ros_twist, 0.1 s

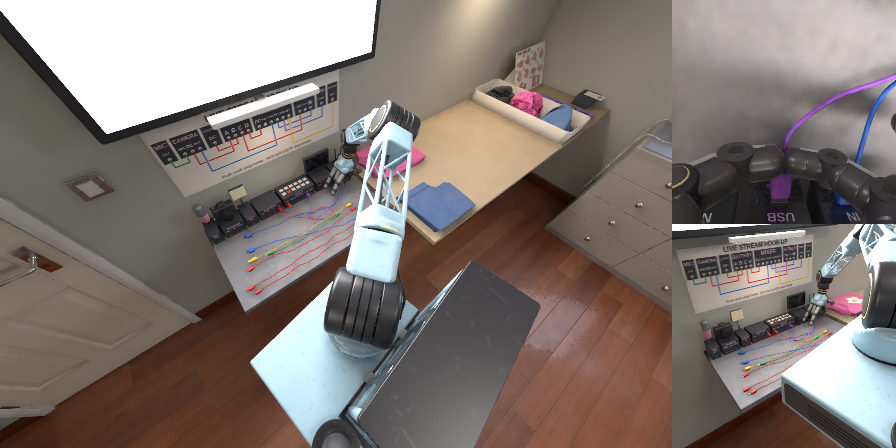R 642 -583 29, 4 11 -99, 10 99 11, 0, tips 0 -11 158, 30 96 176, 0 9 160, -30 103 173. Base. Camera -10 150 994, 41 -42 -81, -72 -69 0

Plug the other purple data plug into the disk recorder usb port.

twist: {linear: {x: 0.012, y: 0.001, z: 0.002}, angular: {x: 0.00, y: 0.00, z: 0.00}}
gripper: {position: 0.000}
thumb: {thumb_x: 0.000, thumb_y: 0.000, thumb_z: 0.000}
index: {index_x: 0.000, index_y: -0.009, index_z: 0.004}
middle: {middle_x: 0.000, middle_y: 0.000, middle_z: 0.000}
ring: {ring_x: 0.000, ring_y: 0.000, ring_z: 0.000}
cmd_vel: {linear: {x: 0.000, y: 0.000}, angular: {z: 0.00}}
